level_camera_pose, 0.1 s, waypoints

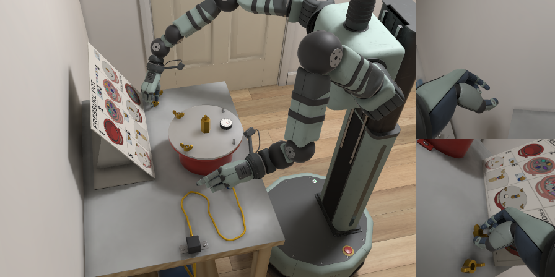R -204 1085 1218, 0 100 0, -43 0 -90, 11, tips 12 22 104, 13 55 106, 5 36 62, -8 34 55. L -12 841 653, -82 57 3, 43 58 69, 13, tips 13 -21 104, 13 -58 105, 6 -37 62, -8 -34 55. Base. Camera 1101, 0 73 69, 100 0 0
R449771555500600500457500410011t500500500i500500500m500500500r500500500 L497710413418557503543558569013t500500500i500500500m500500500r500500500 B500500500

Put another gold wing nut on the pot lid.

R449772554500600500457500410007t500503500i500495500 L497710413418557503543558569014i499499500
